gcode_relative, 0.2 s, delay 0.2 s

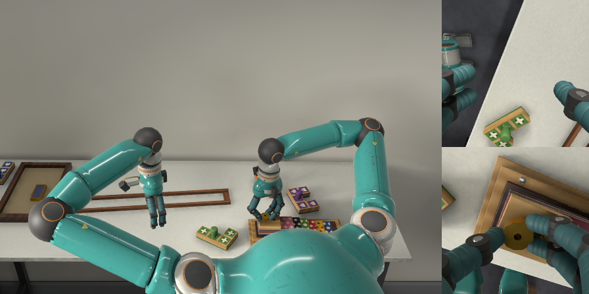R 387 -84 76, 1 0 -100, 9 -100 0, 17, tips 0 -17 144, 12 17 146, -12 17 146. L 416 243 156, 0 0 -100, 100 1 0, 69, tips 0 43 145, 12 -42 147, -12 -42 146. Base. Camera -578 433 1063, 77 -30 -57, -35 -94 2

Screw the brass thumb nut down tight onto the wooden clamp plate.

T1 G91 G1 X0.7 Y-0.1 Z0.1 A0.2 B0.1 C-23.5 S2.2
T2 G91 G1 X0.0 Y0.0 Z0.0 A0.0 B0.0 C0.0 S69.2
